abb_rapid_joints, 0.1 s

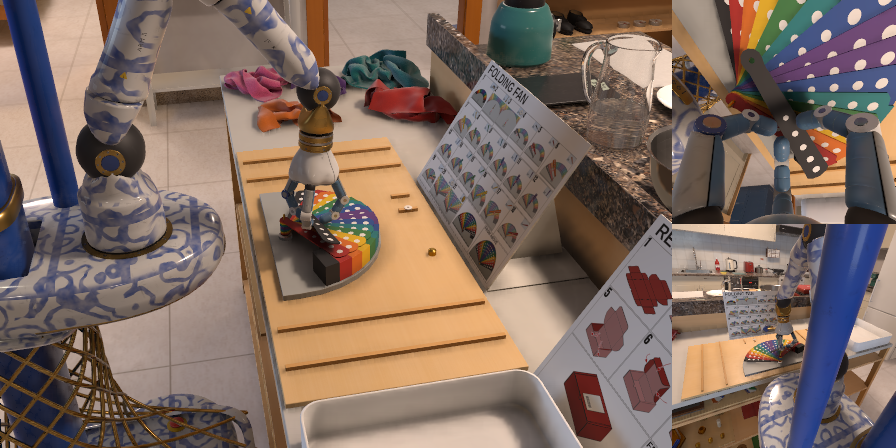R joints -2 16 -5 127 -5 43 51, 389 -37 872, -10 -8 -99, 65 -76 0, 21, tips 0 -17 129, 21 11 134, -14 5 129. Torso joints 482. Base. Camera 216 -1170 1573, 16 84 -52, 98 -20 -2
MoveAbsJ [-1.8,16.1,-4.8,126.6,-5.5,43.0,50.5], vmax, fine, tool0;
g_MoveTo 21.3;
Set_thumb [0.0,-17.2,129.2];
Set_index [21.2,11.1,134.2];
Set_middle [-14.0,4.9,129.1];
Set_torso [482.0];
Set_base [0.0,0.0,0.0];

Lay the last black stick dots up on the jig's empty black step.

MoveAbsJ [1.8,11.5,-3.7,130.0,-2.2,40.1,41.5], vmax, fine, tool0;
g_MoveTo 5.6;
Set_thumb [0.0,-14.3,128.7];
Set_index [5.2,3.1,123.2];
Set_middle [-6.0,6.9,127.1];
Set_base [0.2,-0.1,0.0];
